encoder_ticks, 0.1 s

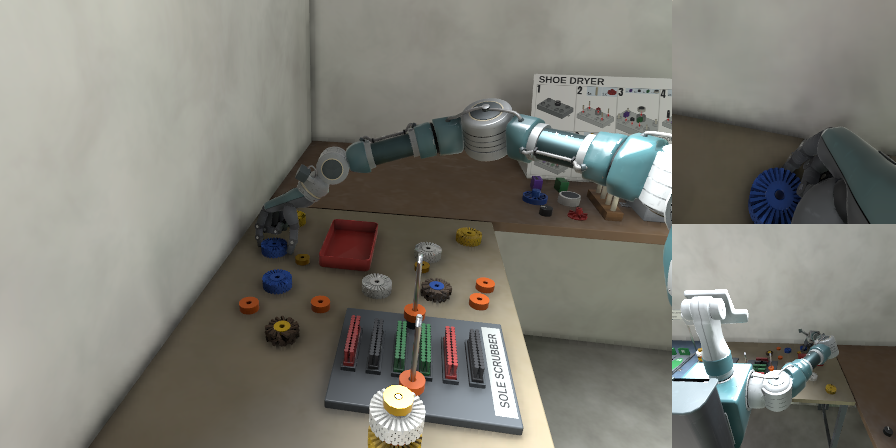R joints 94 43 -118 51 115 -31 25, 758 -323 18, 11 36 -93, 96 -29 0, 41, tips 15 6 125, 15 81 126, 6 43 74, -10 40 66, -21 39 60. Torso joints 591. Base. Camera 501 574 538, 12 -88 -45, -99 -14 1
3120,2532,706,2631,3352,1699,2334,41,15,6,125,15,81,126,6,43,74,-10,40,66,-21,39,60,591,0,0,2048

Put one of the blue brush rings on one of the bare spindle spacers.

3121,2532,706,2631,3352,1698,2334,38,15,8,125,15,77,126,6,43,74,-10,41,66,-21,39,60,591,0,0,2048
